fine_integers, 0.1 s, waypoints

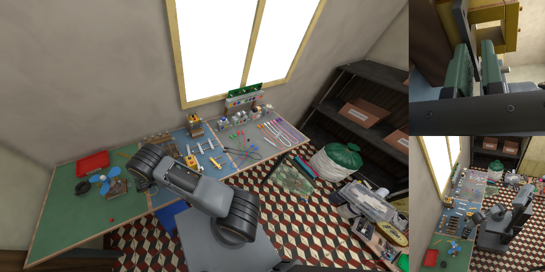R 393 114 86, -1 -100 0, 0 0 100, 13. Base. Camera 12 134 763, 61 -27 -75, -41 -91 0
39276,11402,8635,15717,-24,-103,1327,0,0,0

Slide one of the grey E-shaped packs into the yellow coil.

39284,9890,9153,15779,-67,-73,1327,4,0,2
